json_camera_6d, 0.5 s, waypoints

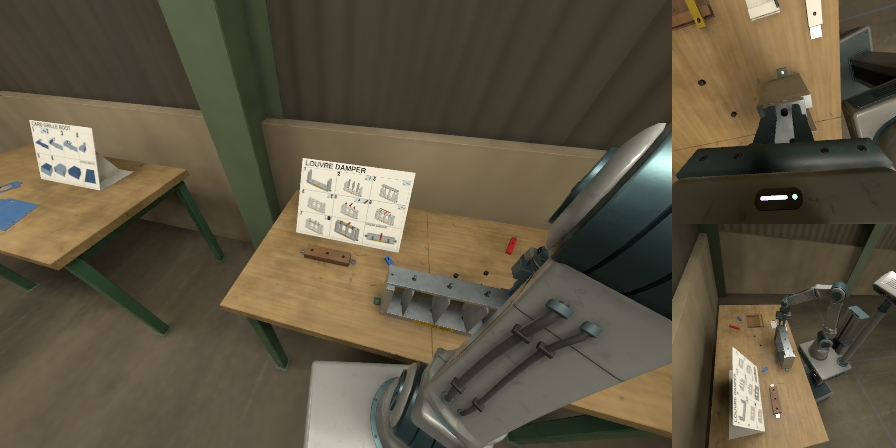R 433 178 541, 0 72 69, -40 63 -66, 20. Base. Camera 680, 0 -72 -69
{"arm": {"position": [0.433, 0.178, 0.541], "rotation": [0.914, 0.281, -0.291, -0.405, 0.635, -0.658], "gripper": 0.020}, "base": [0.000, 0.000, 0.000]}

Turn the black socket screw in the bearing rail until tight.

{"arm": {"position": [0.433, 0.178, 0.540], "rotation": [0.755, -0.455, 0.472, 0.656, 0.525, -0.543], "gripper": 0.020}, "base": [0.000, 0.000, 0.000]}
